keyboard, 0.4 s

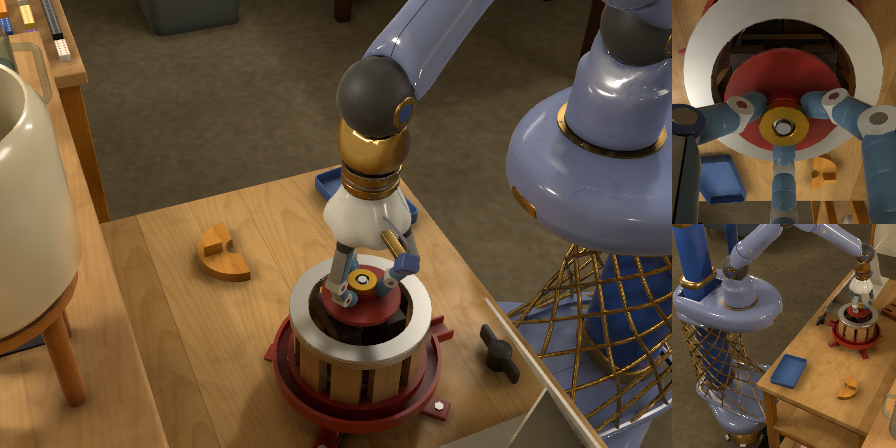R 48 654 614, 0 100 0, -99 0 11, 29, tips 0 -22 146, 19 11 146, -20 11 146. Base. Camera 843, 2 68 74, 100 -3 0

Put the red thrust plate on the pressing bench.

> d2 r62 w3 x15 thumb 0 6 -4 index -7 -4 -6 middle 9 -4 -6
